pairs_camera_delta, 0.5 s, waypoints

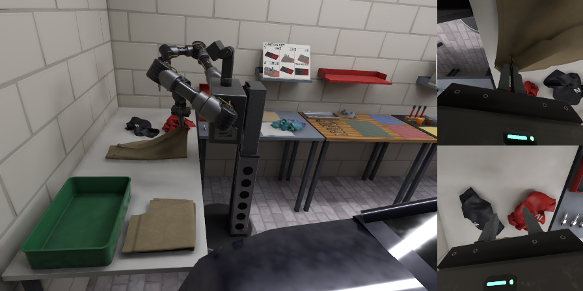R -411 -421 1910, -15 79 59, 89 -15 42, 50. L -236 -136 1630, -5 79 61, -98 -15 12, 5. Base. Camera 1626, 7 -88 -46

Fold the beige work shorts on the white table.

R: position x=+7 y=-3 z=+5 rotation rx=-0.1 ry=+0.4 rz=+0.2 | L: position x=-7 y=+8 z=-16 rotation rx=+0.2 ry=-3.0 rz=-1.6 grip=+1 | base forward=+0 left=+0 turn_left=-3.9
